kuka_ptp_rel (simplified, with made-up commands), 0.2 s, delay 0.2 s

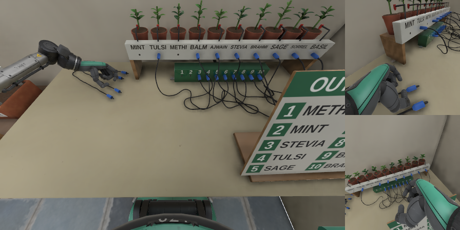R joints 97 82 -19 119 -75 107 -90, 365 -289 426, 20 61 -76, 83 -52 -20, 14, tips 17 26 106, 17 68 108, 6 43 74, -10 41 66, -22 39 60. L joints 81 53 -72 61 -58 66 152, 613 284 31, -28 -42 -86, -84 54 0, 14, tips 18 -26 106, 17 -67 108, 6 -44 74, -10 -40 66, -21 -39 59. Torso joints 177. Base. Head 0 43. Camera 171 0 409, 57 0 -82, 0 -100 0

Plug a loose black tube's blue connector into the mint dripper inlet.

R: GRIP(14.4)
L: PTP_REL {A1 -0.80, A2 -0.32, A3 -0.23, A4 0.53, A5 -0.16, A6 -1.24, A7 0.06}
L: GRIP(13.9)
